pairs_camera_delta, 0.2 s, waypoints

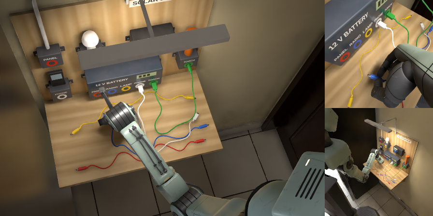R -193 46 1522, -65 27 71, 69 -18 70, 0, tips 23 42 129, 25 66 131, 8 54 76, -14 52 67. Base. Camera 2405, 7 -43 -90

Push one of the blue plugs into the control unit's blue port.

position x=+20 y=-11 z=+3 rotation rx=-5.3 ry=+2.1 rz=+10.4 thumb thumb_x=+0 thumb_y=+10 thumb_z=-4 index index_x=+2 index_y=-9 index_z=-6 middle middle_x=+0 middle_y=+0 middle_z=+0 ring ring_x=+0 ring_y=+0 ring_z=+0 | base forward=+0 left=+0 turn_left=+0.0
